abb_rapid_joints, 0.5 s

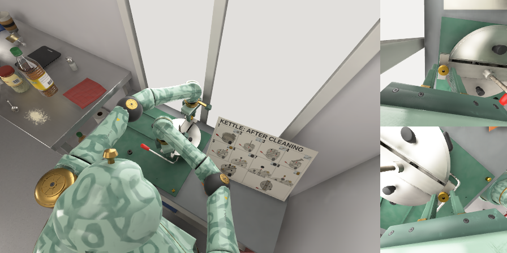R joints 71 -17 -73 69 102 -128 -14, 416 152 118, 0 0 -100, -67 -74 0, 31. L joints 99 10 -116 43 135 -87 139, 641 151 119, 1 0 -100, -99 11 -1, 31. Torso joints 308. Base. Camera 120 -118 966, 47 24 -85, 50 -87 2
T_ROB_R: MoveAbsJ [71.3,-17.3,-72.8,68.6,101.6,-127.7,-14.1], vmax, fine, tool0;
T_ROB_R: g_MoveTo 30.9;
T_ROB_L: MoveAbsJ [99.4,9.5,-116.1,43.1,135.2,-86.8,139.3], vmax, fine, tool0;
T_ROB_L: g_MoveTo 30.9;
Set_torso [307.9];
Set_base [0.0,0.0,0.0];

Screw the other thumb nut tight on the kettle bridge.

T_ROB_R: MoveAbsJ [71.6,-17.3,-73.0,68.3,101.7,-127.2,-11.2], vmax, fine, tool0;
T_ROB_R: g_MoveTo 17.9;
T_ROB_L: MoveAbsJ [99.2,9.6,-115.4,43.1,134.6,-87.2,136.3], vmax, fine, tool0;
T_ROB_L: g_MoveTo 17.9;
